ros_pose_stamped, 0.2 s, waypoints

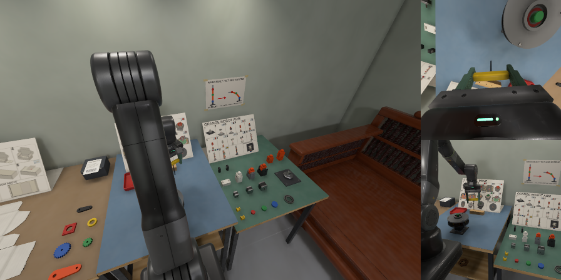R 512 -50 177, -1 0 -100, -43 90 0, 71. Base. Camera -86 -29 740, 77 -27 -58, -33 -94 0
pose: {position: {x: 0.5119, y: -0.0502, z: 0.1769}, orientation: {x: 0.218, y: -0.976, z: 0.000, w: 0.003}}
gripper: {position: 0.0711}
base: {forward: 0.0000, left: 0.0000, turn_left: 0.000}

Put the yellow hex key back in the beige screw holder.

pose: {position: {x: 0.5467, y: -0.0505, z: 0.1692}, orientation: {x: 0.340, y: -0.941, z: 0.002, w: 0.000}}
gripper: {position: 0.0614}
base: {forward: 0.0000, left: -0.0001, turn_left: 0.000}
